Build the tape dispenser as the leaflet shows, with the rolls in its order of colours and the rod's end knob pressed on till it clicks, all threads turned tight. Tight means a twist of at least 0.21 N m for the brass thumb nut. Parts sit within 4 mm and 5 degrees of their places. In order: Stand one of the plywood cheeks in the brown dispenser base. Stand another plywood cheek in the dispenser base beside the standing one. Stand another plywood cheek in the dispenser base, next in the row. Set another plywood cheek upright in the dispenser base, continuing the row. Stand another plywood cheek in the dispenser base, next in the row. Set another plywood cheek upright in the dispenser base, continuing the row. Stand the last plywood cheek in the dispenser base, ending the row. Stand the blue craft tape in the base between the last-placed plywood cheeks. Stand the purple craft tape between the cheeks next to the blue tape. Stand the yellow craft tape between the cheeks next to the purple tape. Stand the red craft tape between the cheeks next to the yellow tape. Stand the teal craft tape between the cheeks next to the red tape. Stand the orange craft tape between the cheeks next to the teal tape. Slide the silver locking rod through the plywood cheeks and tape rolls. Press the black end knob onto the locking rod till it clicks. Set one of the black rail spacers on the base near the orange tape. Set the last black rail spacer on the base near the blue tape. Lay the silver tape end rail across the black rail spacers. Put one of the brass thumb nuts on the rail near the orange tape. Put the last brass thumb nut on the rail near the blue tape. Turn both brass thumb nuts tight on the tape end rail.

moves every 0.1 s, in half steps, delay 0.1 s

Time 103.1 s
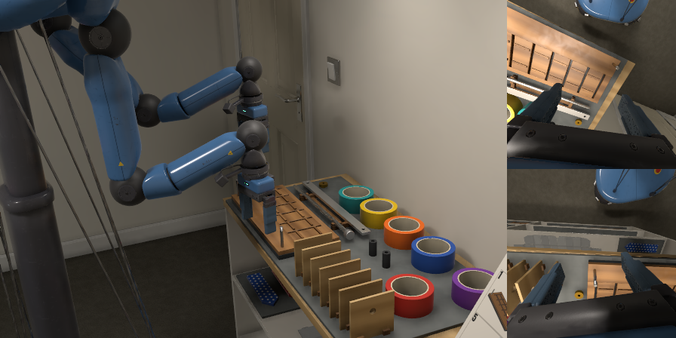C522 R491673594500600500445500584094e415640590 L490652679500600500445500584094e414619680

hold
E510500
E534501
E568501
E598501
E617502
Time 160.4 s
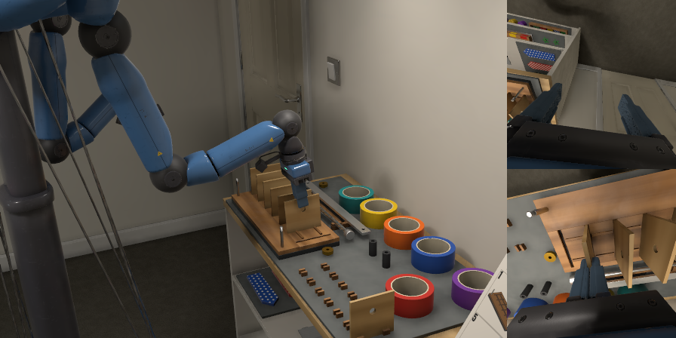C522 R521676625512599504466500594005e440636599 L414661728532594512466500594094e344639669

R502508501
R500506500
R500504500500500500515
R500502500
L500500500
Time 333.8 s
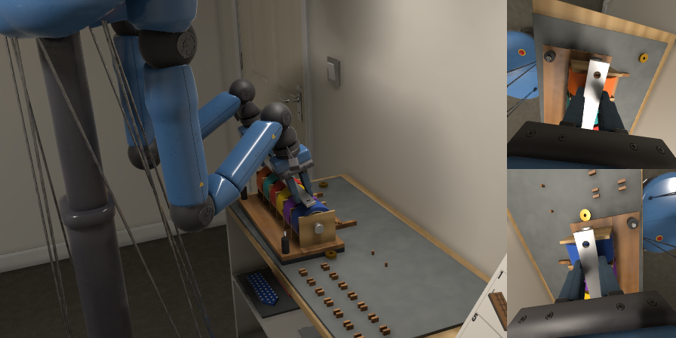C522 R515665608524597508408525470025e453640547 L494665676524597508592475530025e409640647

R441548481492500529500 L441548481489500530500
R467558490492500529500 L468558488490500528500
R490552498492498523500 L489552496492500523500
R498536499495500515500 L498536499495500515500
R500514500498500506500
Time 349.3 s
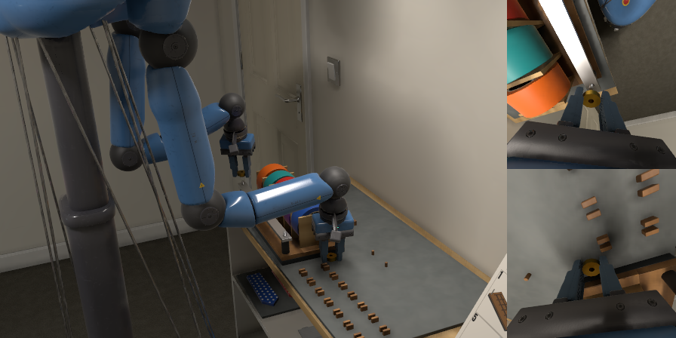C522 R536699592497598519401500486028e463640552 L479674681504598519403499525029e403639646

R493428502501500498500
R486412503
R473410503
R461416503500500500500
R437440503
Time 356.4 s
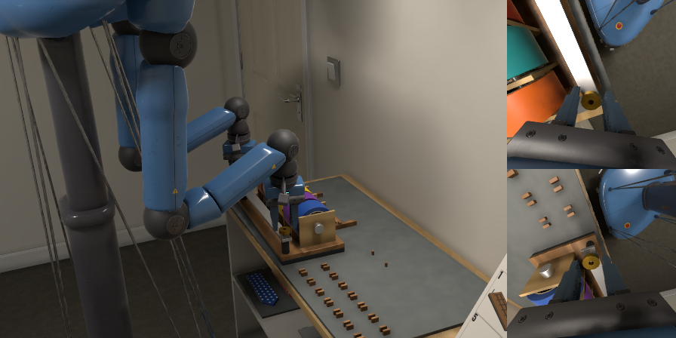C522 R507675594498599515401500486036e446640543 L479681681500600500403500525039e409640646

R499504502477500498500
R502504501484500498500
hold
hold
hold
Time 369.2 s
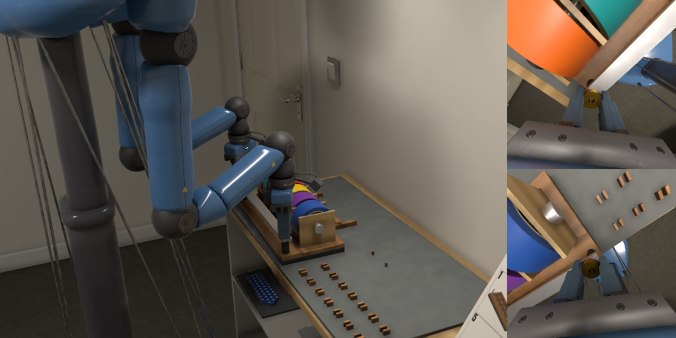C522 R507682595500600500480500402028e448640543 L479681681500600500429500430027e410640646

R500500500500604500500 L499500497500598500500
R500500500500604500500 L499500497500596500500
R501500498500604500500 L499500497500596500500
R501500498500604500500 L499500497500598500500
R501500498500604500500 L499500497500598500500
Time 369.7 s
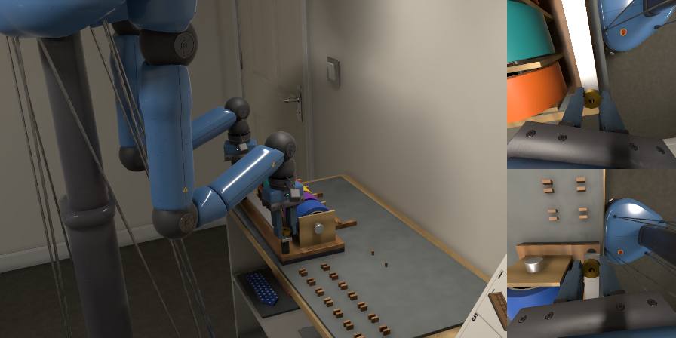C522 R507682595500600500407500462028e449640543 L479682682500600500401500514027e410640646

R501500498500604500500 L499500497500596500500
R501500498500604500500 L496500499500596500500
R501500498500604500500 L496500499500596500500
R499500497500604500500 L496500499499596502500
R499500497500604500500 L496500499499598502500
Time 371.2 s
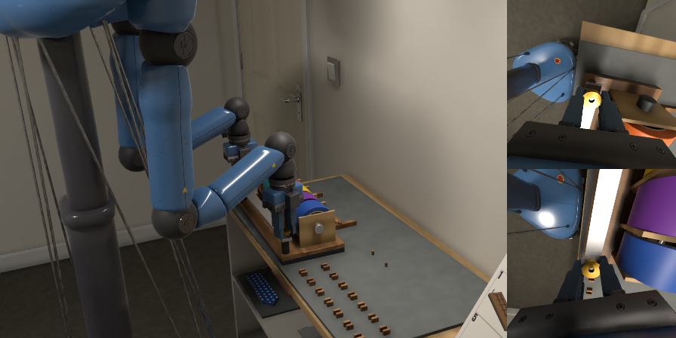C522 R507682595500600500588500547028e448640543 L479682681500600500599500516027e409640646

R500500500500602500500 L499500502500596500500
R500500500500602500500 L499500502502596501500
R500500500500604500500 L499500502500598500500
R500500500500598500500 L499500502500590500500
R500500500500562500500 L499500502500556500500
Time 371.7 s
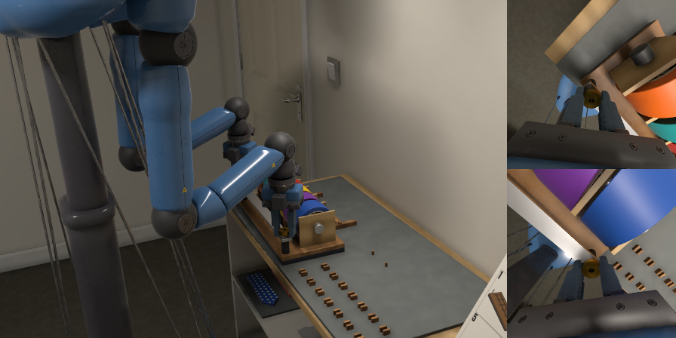C522 R507682595500600500589500453028e448640543 L479682681500600499573500432027e409640646

L499500502500520500500
hold
hold
R500500500500500500510 L500500500500500500510
R500500500500500500508 L500500500500500500509
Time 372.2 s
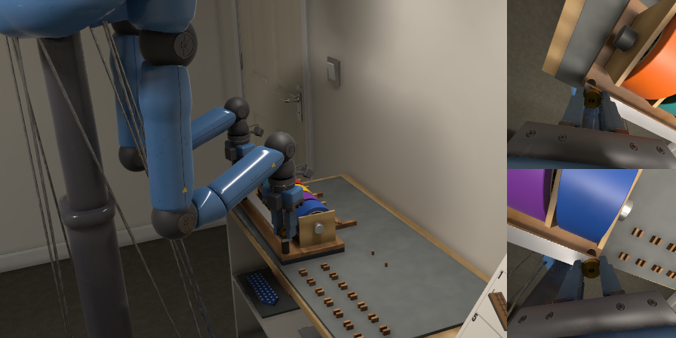C522 R507682595500600500579500438028e448640543 L479682681500600499561499421027e409640646

hold
hold
L500500500
hold
hold
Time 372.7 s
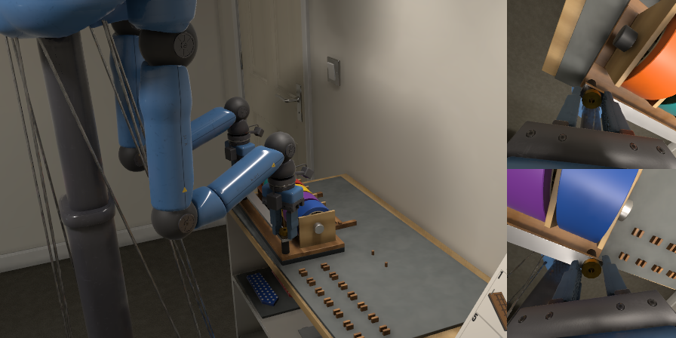C522 R507682595500600500579500438036e448640543 L479682681500600499561499421036e409640646

hold
R500500500500476500500 L500500500500476500500
R500500500500436500500 L500500500500434500500
R500498500500406500500 L500500500500406500500
R500498500500398500500 L500498500500398500500
R500500500500396500500 L500498500502396501500
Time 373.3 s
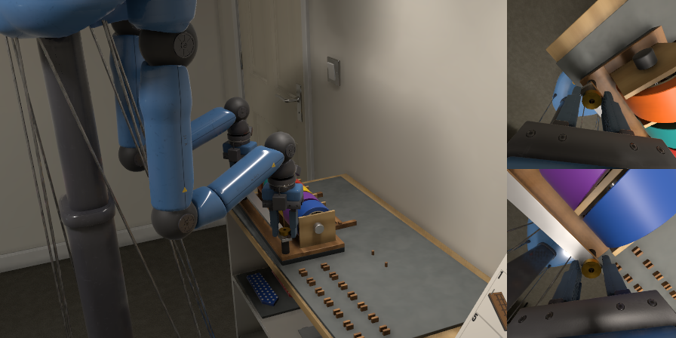C522 R507682595500600500600500495036e448640543 L479682681500600499596499471036e409640646

R498500499500396500500 L500500500502396501500
R498500499500396500500 L500500500500396500500
R500498500500396500500 L500500500500396500500
R500498500500396500500 L500500500500396500500
R500500500500396500500 L500500500500396500500
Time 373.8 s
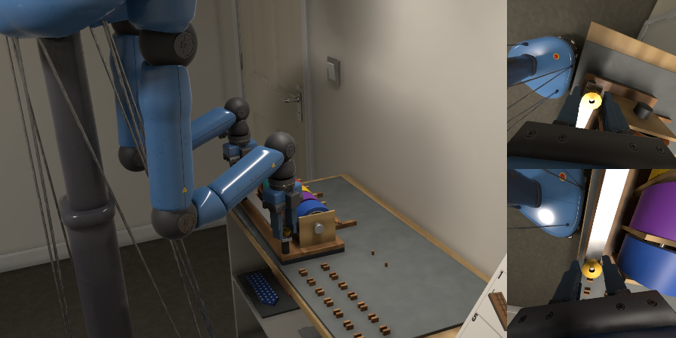C522 R507682595500600500567500574036e448640543 L479682681500600500583500555036e409640646

R500500500500396500500 L500498500500396500500
R500500500500396500500 L500498500500396500500
R500500500500398500500 L500500500500398500500
R500500500500396500500 L500500500500396500500
R500498500500396500500 L500500500500396500500
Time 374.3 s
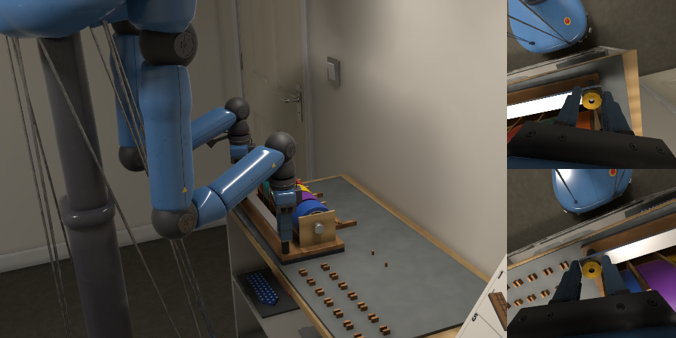C522 R507682595500600500466500594036e448640543 L479682681500600500490500600036e409640646

R500498500500396500500 L500498500500396500500
R500500500500396500500 L500498500500396500500
R501500498500396500500 L500500500500396500500
R501500498500398500500 L498500499500398500500
R500498500500398500500 L498500499500398500500
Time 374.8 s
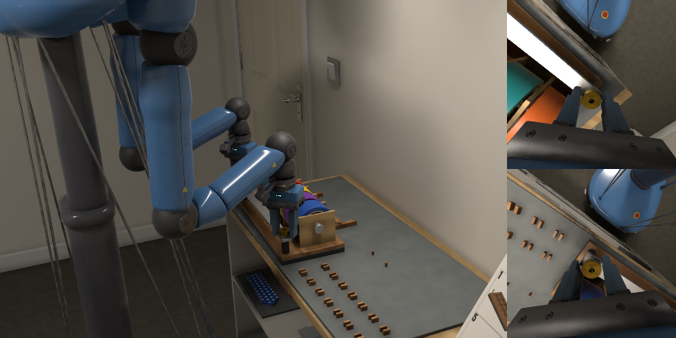C522 R507682595499600500406499533036e448640543 L479682681499600500417499556036e410640646

R500498500500396500500 L500498500500396500500
R500500500501396498500 L500498500500396500500
R500500500501396498500 L500500500500396500500
R498500499500396500500 L500500500500396500500
R498500499500396500500 L500500500500396500500
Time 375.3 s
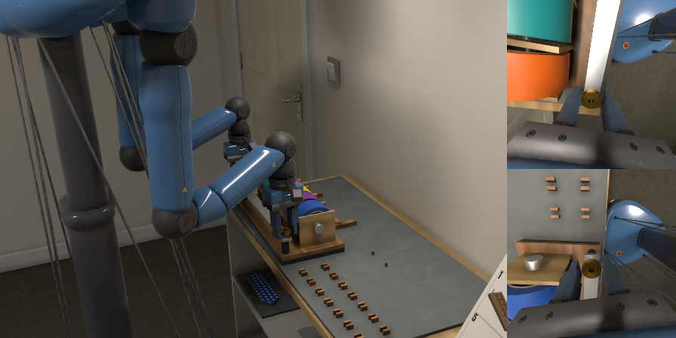C522 R507682595500600500420500440036e448640543 L479682681499600500408499462036e410640646

R500500500500396500500 L500500500500398500500
R500498500500396500500 L500500500500396500500
R500498500500396500500 L501498498500396500500
R500500500500396500500 L501498498502420501500
R500500500501396498500 L500500500502462501500
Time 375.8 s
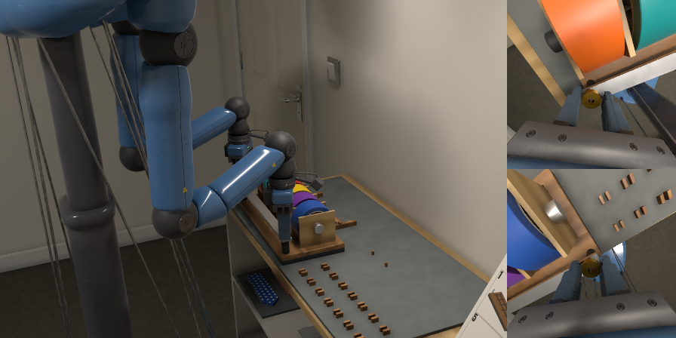C522 R507682595500600500515500401036e448640543 L479681681500600499483499401036e410640646

R500500500501420498500 L500500500500490500500
R500500500500462500500
hold
hold
R500498500500500500464 L500500500500500500464
hold
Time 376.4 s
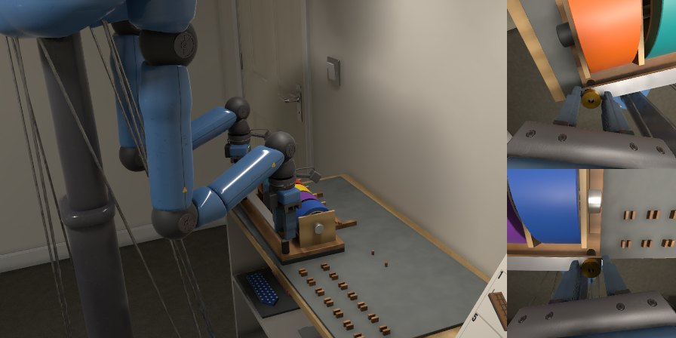C522 R507682595500600500549500413036e448640543 L479682681500600499488499401036e410640646

hold
hold
hold
hold
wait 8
R500500500500544500500 L499500497500542500500
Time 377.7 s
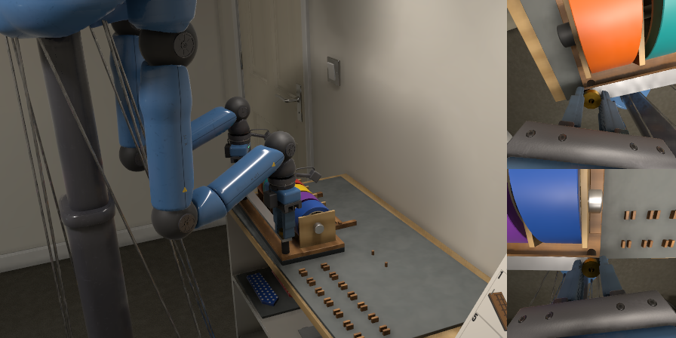C522 R507682595500600500549500413028e448640543 L479682681500600500488500401027e410640646

R500500500500588500500 L499500497500582500500
R500500500500602500500 L499500497500596500500
R501500498500602500500 L499500497500596500500
R501500498500604500500 L499500497500598500500
R501500498500604500500 L499500497500598500500
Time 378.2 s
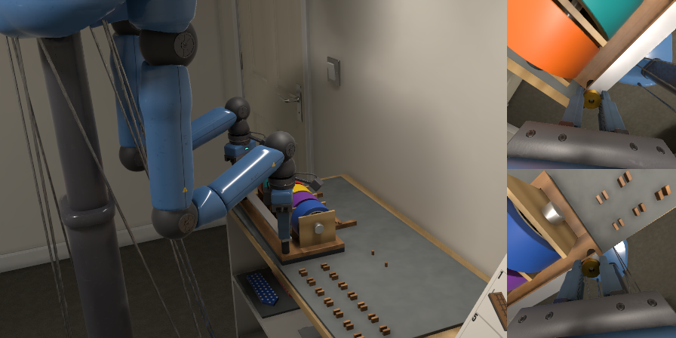C522 R507682595500600500471500404028e448640543 L479682681500600500423500436027e410640646

R500500500500604500500 L499500497500598500500
R500500500500604500500 L499500497500598500500
R500500500500604500500 L499500497500598500500
R500500500500604500500 L499500497500598500500
R500500500500604500500 L499500497500598500500
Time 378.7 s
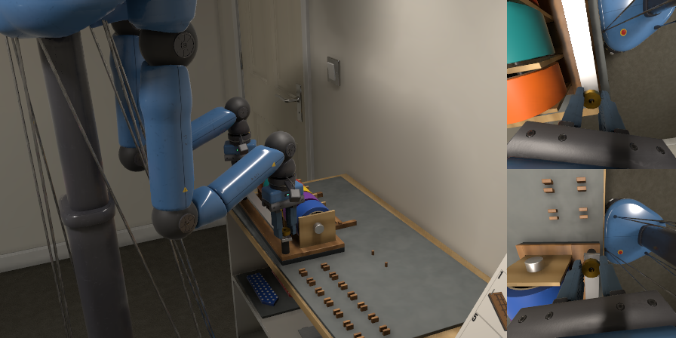C522 R507682595500600500404500471028e448640543 L479682681500600501403500522027e409640646

R500500500500604500500 L501500498500598500500
R500500500500604500500 L501500498500598500500
R500500500500604500500 L501500498500598500500
R500500500500604500500 L501500498499598502500
R500500500500604500500 L501500498499598502500
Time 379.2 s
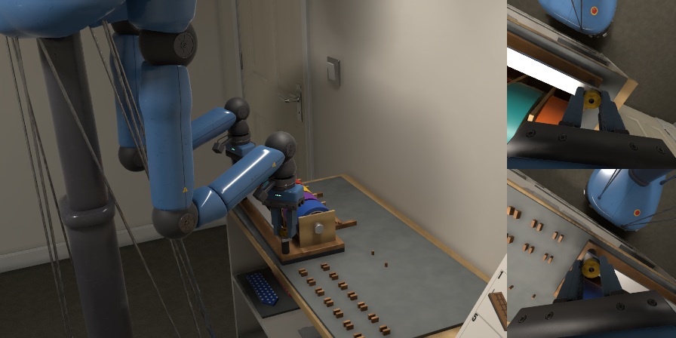C522 R507682595500600500423500564028e449640544 L479682681500600501458499591027e409640646

R500500500500604500500 L501500498500598500500
R500500500500604500500 L501500498500598500500
R500500500500604500500 L501500498500598500500
R500500500500604500500 L501500498500598500500
R500500500500604500500 L501500498500598500500
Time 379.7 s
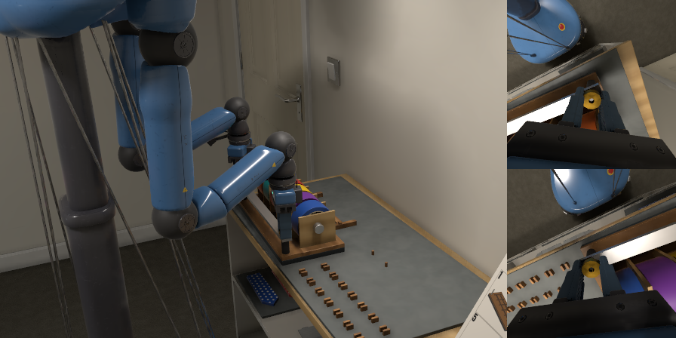C522 R507682595500600500510500599028e448640543 L479682681500600500547499588027e409640646

R500500500500604500500 L501500498500598500500
R500500500500604500500 L501500498500598500500
R500500500500604500500 L501500498500598500500
R500500500500604500500 L501500498500598500500
R500500500500604500500 L501500498500598500500
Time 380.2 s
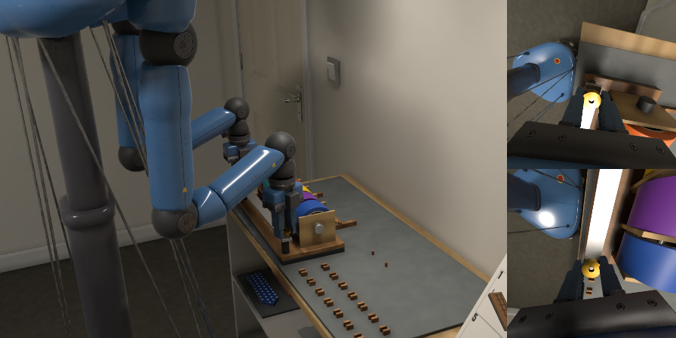C522 R507682595500600500583500555028e448640543 L479682681501600500597499526027e409640646

R500500500500602500500 L501500498500596500500
R500500500500604500500 L501500498500598500500
R500500500500604500500 L499500497500598500500
R500500500500596500500 L499500497500592500500
R500500500500560500500 L499500497500558500500
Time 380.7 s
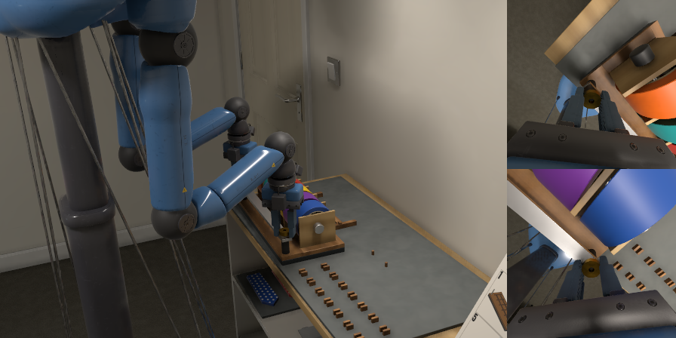C522 R507682595500600500588500453028e448640543 L479682681500600500574499432027e409640646

R500500500500522500500
hold
hold
L500500500
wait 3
R500500500500500500510 L500500500500500500510
R500500500500500500508 L500500500500500500509
hold
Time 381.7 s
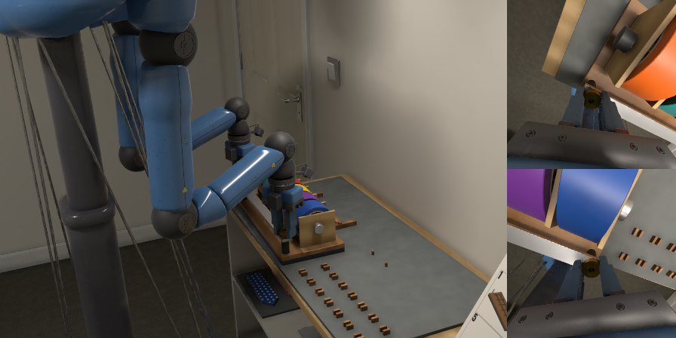C522 R507682595500600500579500438028e448640543 L479682681500600500561499421027e409640646

hold
hold
hold
R500500500500498500500 L500498500500498500500
R498500499500464500500 L498498499500466500500
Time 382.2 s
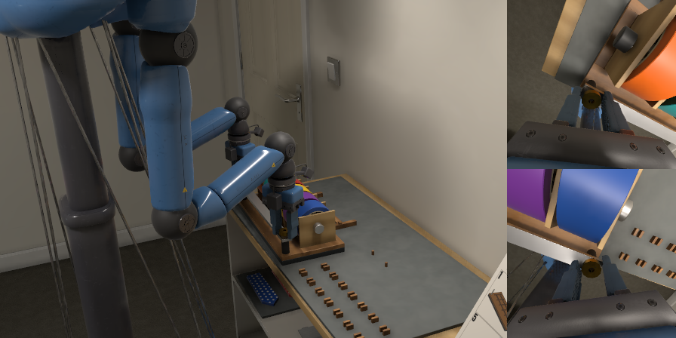C522 R507682595500600500579500439036e448640543 L479682681500600499562499421036e409640646

R498500499500424500500 L499500497500424500500
R500498500500402500500 L501500498500402500500
R500498500500396500500 L500500500500396500500
R500500500500396500500 L500500500500396500500
R500500500500398500500 L500500500500396500500
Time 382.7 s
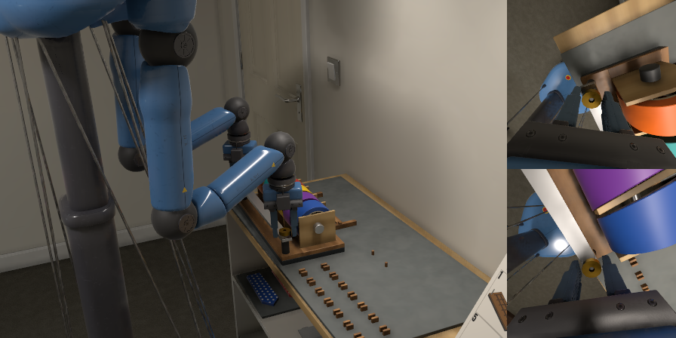C522 R507682595500600500599500511036e448640543 L479682681500600500599499486036e409640646

R500500500500396500500 L500500500500396500500
R500500500500396500500 L500498500500396500500
R500500500500396500500 L500498500500396500500
R500498500500396500500 L500500500500396500500
R500498500500396500500 L500500500500396500500
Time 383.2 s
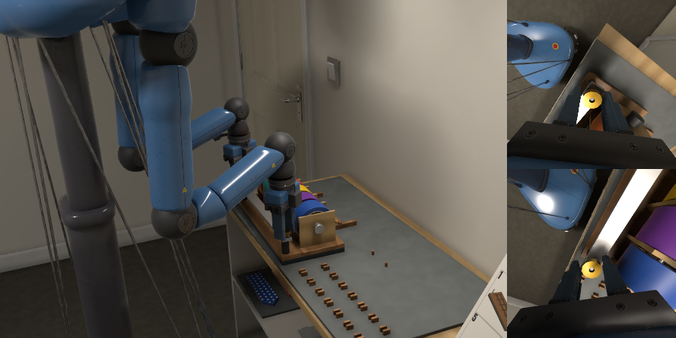C522 R507682595500600500537500593036e448640543 L479682681501600500559499581036e409640646

R500500500500398500500 L500500500500398500500
R500500500500396500500 L500500500500398500500
R500500500500396500500 L500500500500396500500
R501498498500396500500 L500498500500396500500
R501498498500396500500 L500498500500396500500
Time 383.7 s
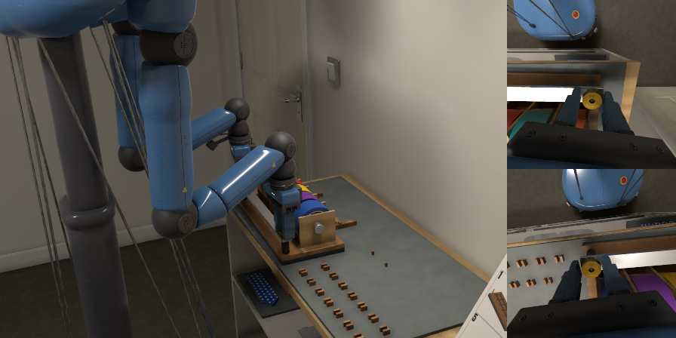C522 R507682595500600500443499582036e448640543 L479682681500600501466499594036e409640646

R500500500500398500500 L498500499500396500500
R500500500498398499500 L498500499498396499500
R500500500498396499500 L500500500498396499500
R498500499500396500500 L500498500500396500500
R498500499500396500500 L500498500500396500500
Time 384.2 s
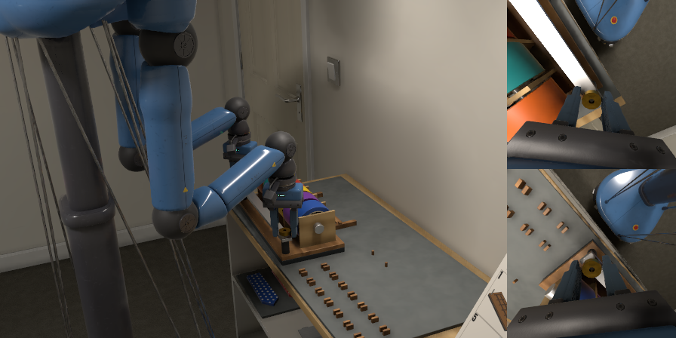C522 R507682595500600499400500509036e449640544 L479682681500600500406500533036e409640646

R500498500500396500500 L500500500500398500500
R500498500500396500500 L500500500500398500500
R500500500500396500500 L500500500500396500500
R500500500500396500500 L500498500500396500500
R500500500500396500500 L500498500500396500500
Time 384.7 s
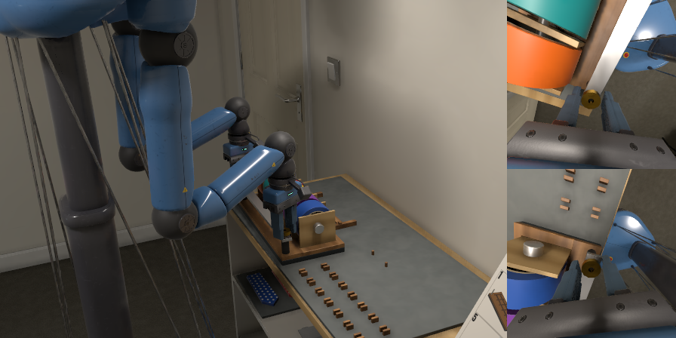C522 R507682595500600500446500416036e448640543 L479682681500600500426499432036e410640646

R500500500500398500500 L500500500500396500500
R500500500500398500500 L500500500500400500500
R500498500500396500500 L500500500500432500500
R500498500500398500500 L500500500500472500500
R500500500500432500500
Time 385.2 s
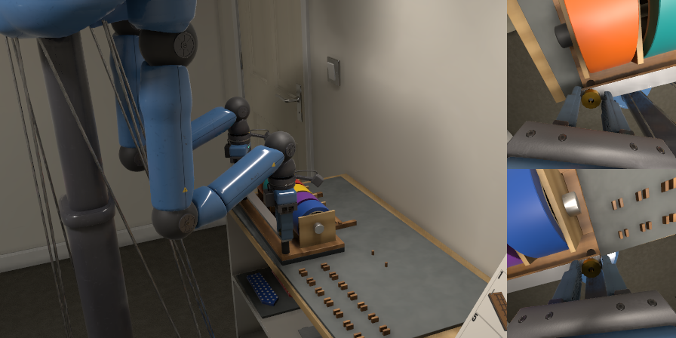C522 R507682595500600500538500408036e448640543 L479682681500600499488499401036e410640646

R500500500500474500500
hold
R500498500500500500464 L498498499500500500464
hold
R500500500 L500500500
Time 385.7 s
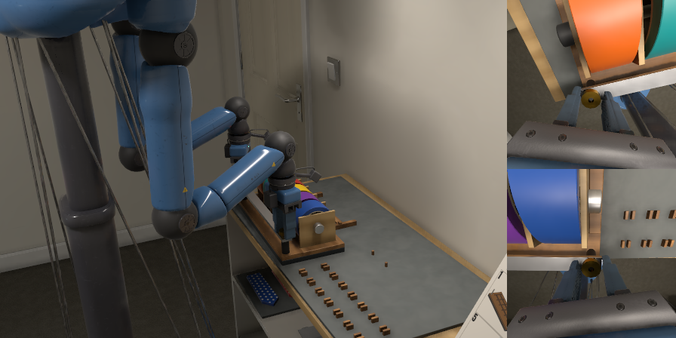C522 R507682595500600500549500413036e448640543 L479682681500600499488499401033e409640646

hold
hold
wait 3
R500500500500544500500 L501500498500542500500
R500500500500586500500 L501500498500582500500
R500500500500602500500 L501500498500596500500
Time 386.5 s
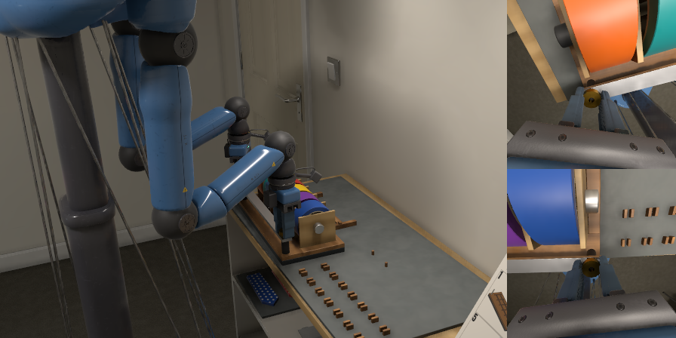C522 R507682595500600500528500404028e448640543 L479682681500600500467500405027e410640646

R500500500500604500500 L501500498500598500500
R500500500500604500500 L501500498500598500500
R500500500500604500500 L501500498500598500500
R500500500500604500500 L501500498500598500500
R500500500500604500500 L499500497500598500500
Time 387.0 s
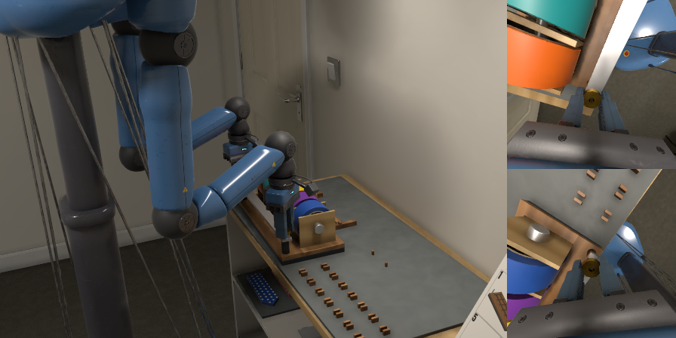C522 R507682595500600500436500423028e449640544 L479682681499600500405499468027e410640646

R500500500500604500500 L499500497500598500500
R500500500500604500500 L499500497500600500500
R500500500500604500500 L499500497500598500500
R500500500500604500500 L499500497500598500500
R500500500500602500500 L499500497500598500500
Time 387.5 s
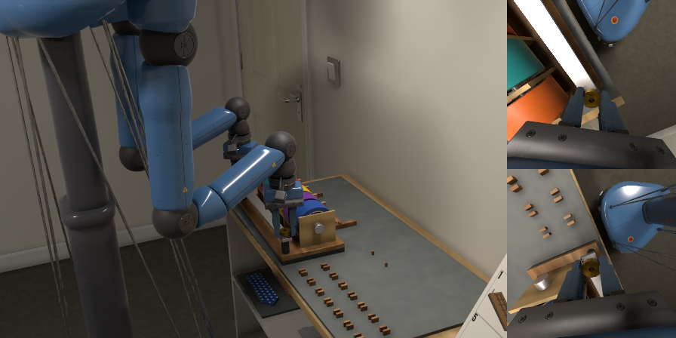C522 R507682595500600500401500510028e449640544 L479682681500600500417499556027e410640646

R500500500500604500500 L499500497500598500500
R500500500500604500500 L499500497500598500500
R500500500500604500500 L499500497500598500500
R500500500500604500500 L499500497500598500500
R500500500500604500500 L499500497500598500500
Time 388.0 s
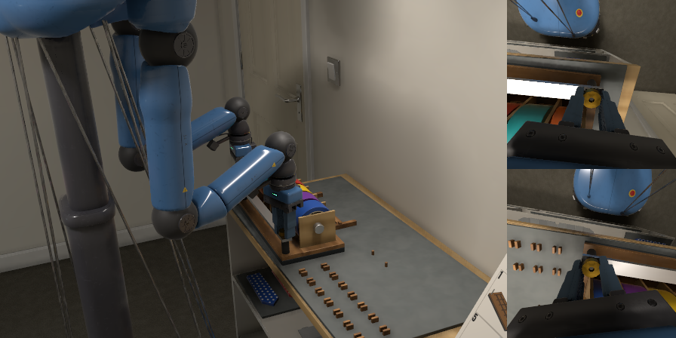C522 R507682595500600500445500583028e448640543 L479682681500600501485499599027e409640646

R500500500500604500500 L498500499500598500500
R500500500500604500500 L498500499500598500500
R500500500500604500500 L498500499500598500500
R500500500500604500500 L498500499500598500500
R500500500500604500500 L498500499500596500500
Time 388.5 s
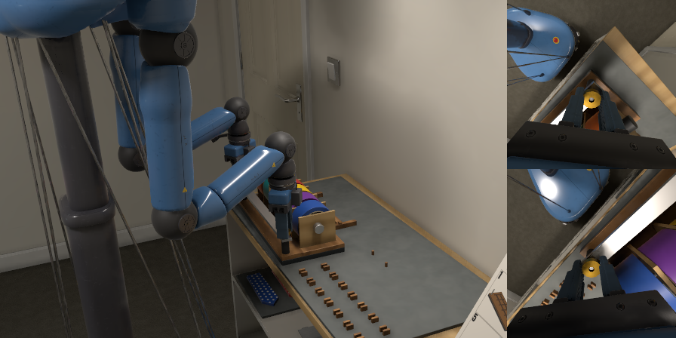C522 R507682595500600500547500588028e448640543 L479682681501600500576499565027e409640646

R500500500500604500500 L498500499500596500500
R501500498500604500500 L498500499500596500500
R501500498500604500500 L500500500500598500500
R501500498500604500500 L500500500500598500500
R500500500500604500500 L500500500500596500500
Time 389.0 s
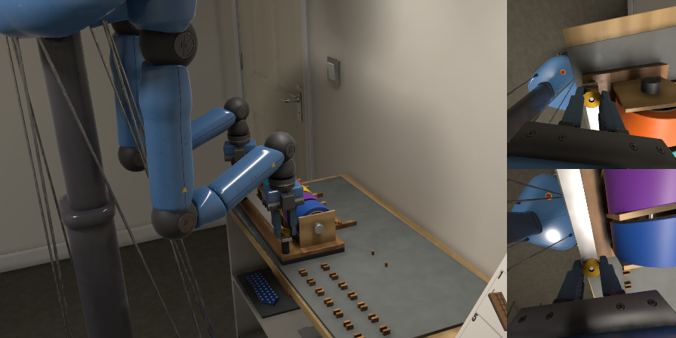C522 R507682595500600500598500519028e448640543 L479682681501600500599499489027e409640646

R500500500500604500500 L500500500500596500500
R500500500500596500500 L500500500500590500500
R500500500500560500500 L500500500500558500500
R500500500500522500500
hold
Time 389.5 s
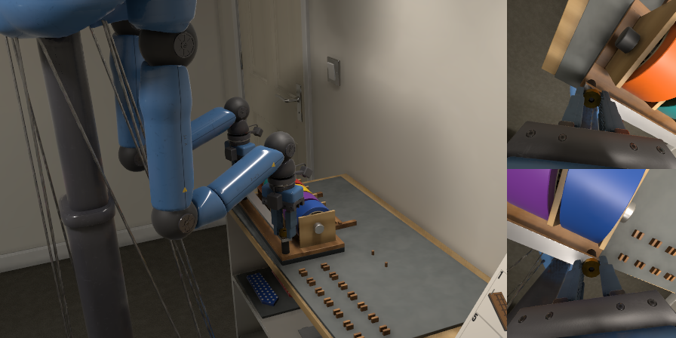C522 R507682595500600500579500439028e448640543 L479682681500600499561499421027e409640646

hold
R500500500500498500510 L501500498500500500510
R500500500500498500508 L501500498500500500509
hold
L500500500
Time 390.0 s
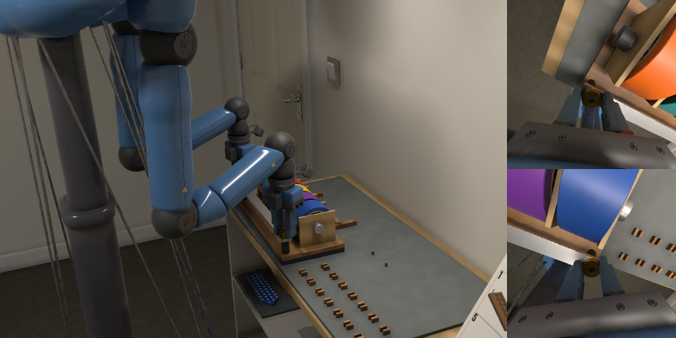C522 R507682595500600500579500439029e448640543 L479682681500600499561499421037e409640646

hold
hold
R498500499500494500500 L500500500500492500500
R498500499500458500500 L500500500500456500500
R500500500500418500500 L500498500500418500500
